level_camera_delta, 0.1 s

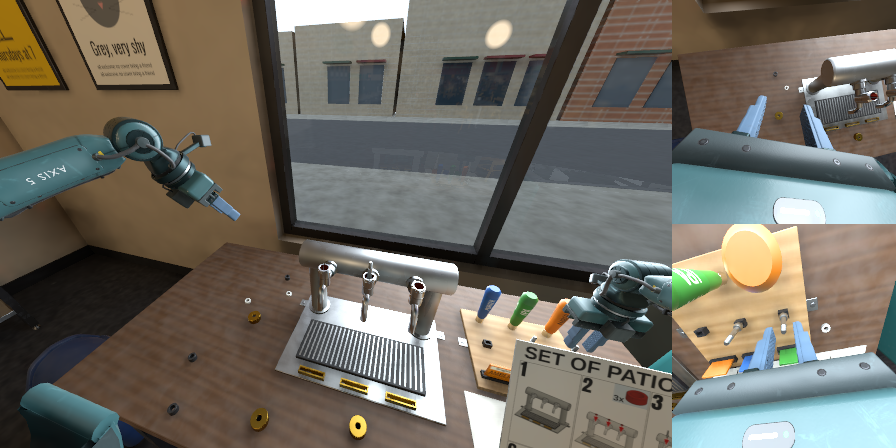R 572 508 311, 0 100 -1, 96 0 -27, 26. L -257 240 469, 32 84 44, 79 2 -61, 48. Base. Head 15 30. Camera 604, 0 51 86, 100 0 0

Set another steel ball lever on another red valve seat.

R499509500500500500500 B500500500
